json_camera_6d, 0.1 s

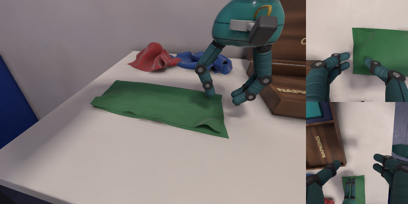R 308 -71 128, 0 82 57, -33 54 -77, 70, tips 0 -44 146, 12 43 146, -12 42 147. L 136 -19 280, 0 83 56, -95 -18 26, 30, tips 0 24 145, 12 -23 147, -12 -23 147. Base. Head 14 34. Camera 194, 0 -82 -57
{"right": {"position": [0.308, -0.071, 0.128], "rotation": [0.945, 0.184, -0.270, -0.327, 0.541, -0.775], "gripper": 0.070, "thumb": [0.000, -0.044, 0.146], "index": [0.012, 0.043, 0.146], "middle": [-0.012, 0.042, 0.147]}, "left": {"position": [0.136, -0.019, 0.280], "rotation": [-0.313, 0.534, -0.785, -0.950, -0.179, 0.257], "gripper": 0.030, "thumb": [0.000, 0.024, 0.145], "index": [0.012, -0.023, 0.147], "middle": [-0.012, -0.023, 0.147]}, "base": [0.000, 0.000, 0.000], "head": [0.248, 0.601]}

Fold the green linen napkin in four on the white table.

{"right": {"position": [0.308, -0.071, 0.128], "rotation": [0.945, 0.184, -0.270, -0.327, 0.541, -0.775], "gripper": 0.070, "thumb": [0.000, -0.044, 0.146], "index": [0.012, 0.043, 0.147], "middle": [-0.012, 0.043, 0.146]}, "left": {"position": [0.136, -0.010, 0.285], "rotation": [-0.313, 0.535, -0.785, -0.950, -0.179, 0.257], "gripper": 0.030, "thumb": [0.000, 0.025, 0.145], "index": [0.012, -0.023, 0.147], "middle": [-0.012, -0.023, 0.147]}, "base": [0.000, 0.000, 0.000], "head": [0.248, 0.599]}
